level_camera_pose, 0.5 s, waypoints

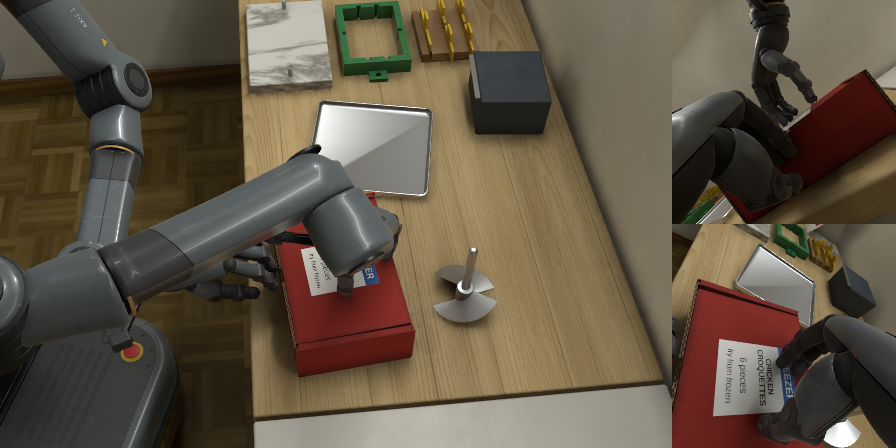R 20 865 604, -4 100 -4, 32 5 95, 52, tips 17 13 124, 27 81 125, 6 83 124, -16 81 121. L -108 909 607, 69 71 15, -69 71 -14, 17, tips 17 -30 123, 25 -63 125, 6 -63 125, -14 -64 121. Base. Camera 1774, 0 79 61, 100 1 0
R505716401496600496532505595052t500500500i500500500m500500500r500500500 L473727402569571515431571486017t500500500i500500500m500500500r500500500 B500500500

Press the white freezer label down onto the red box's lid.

R497718399497600495532506595051m500496501 L473728402569571515431571486017
